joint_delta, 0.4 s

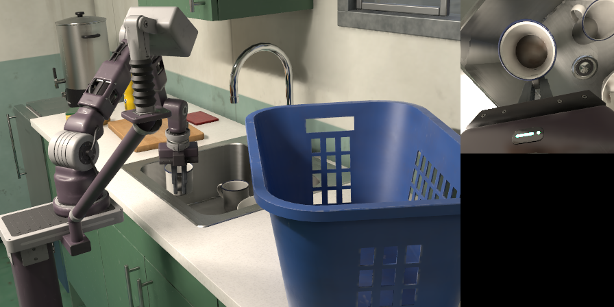R joints -27 46 10 111 -2 18 151, 457 217 124, 2 15 -99, 91 -42 -5, 13. Camera -213 -1277 793, 47 82 -33, 86 -51 -6

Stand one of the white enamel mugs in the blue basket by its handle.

R493491486500526508479487
